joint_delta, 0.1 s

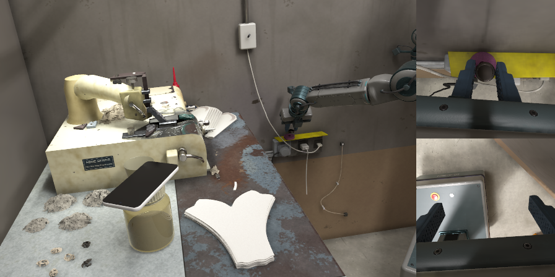R joints -10 0 124 0 -114 0, 359 -240 740, 0 0 -100, 0 -100 0, 110. L joints 32 -6 44 27 -52 -59, 733 70 625, 40 -46 -79, -75 -66 0, 26. Torso joints 730. Camera 117 1360 1212, 58 -71 -40, -79 -60 -8

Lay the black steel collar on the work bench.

R500500499500500500500 L478504558494465515496
